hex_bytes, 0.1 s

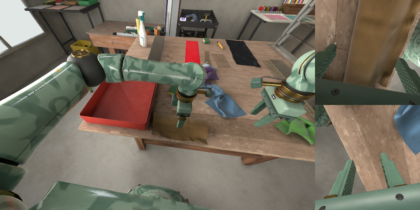R 368 343 209, 0 100 -1, 26 1 97, 43. L 100 407 263, 0 100 0, -14 0 -99, 100. Base. Head 8 52. Camera 490, 0 79 62, 100 0 0

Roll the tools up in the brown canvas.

76B8267D48027FE82DA308177F284A800800800168800800800800800
